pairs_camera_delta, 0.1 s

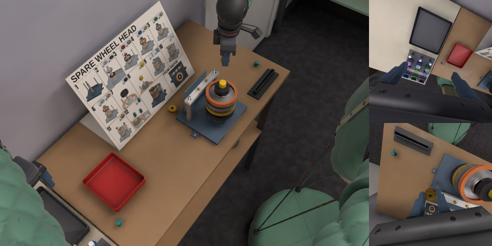R 135 -213 1169, 1 53 85, -4 85 -53, 27. L -324 174 744, 1 54 84, 47 -75 47, 110. Camera 1903, -1 -54 -84

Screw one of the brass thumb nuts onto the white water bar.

R: position x=-26 y=+2 z=-28 rotation rx=-0.6 ry=-7.4 rz=-11.9 grip=-26 | L: position x=+0 y=+0 z=+0
